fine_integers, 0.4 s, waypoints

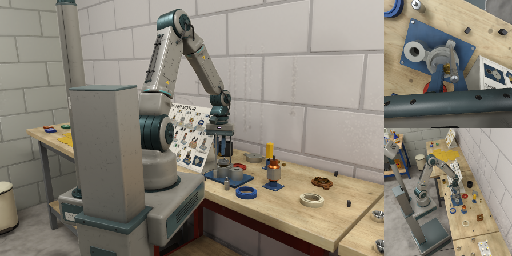R 441 -95 111, -9 -1 -100, -8 100 0, 15. Base. Camera -725 -473 500, 89 39 -22, 39 -92 -3
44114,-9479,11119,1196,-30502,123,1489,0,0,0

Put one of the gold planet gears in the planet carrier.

44039,-9550,10528,1188,-30525,94,0,-7,0,-3
